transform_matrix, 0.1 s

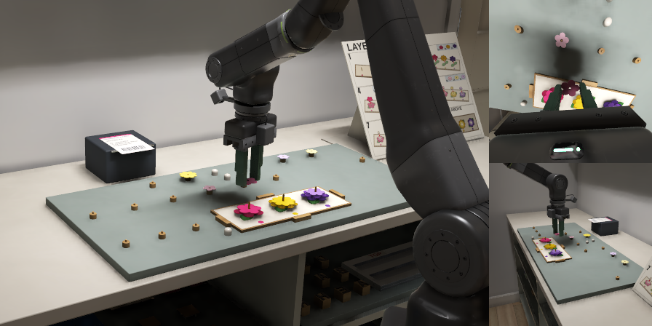R 473 -340 74, 0 0 -100, -35 -94 0, 35. Base. Camera 119 992 597, 25 -91 -34, -96 -28 5
matrix: 0.938 -0.348 -0.002 0.473 -0.348 -0.938 0.001 -0.340 -0.003 -0.001 -1.000 0.074; gripper: 0.035
base: 0.000 0.000 0.000

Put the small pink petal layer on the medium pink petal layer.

matrix: 0.938 -0.347 -0.003 0.460 -0.347 -0.938 0.004 -0.304 -0.004 -0.003 -1.000 0.073; gripper: 0.032
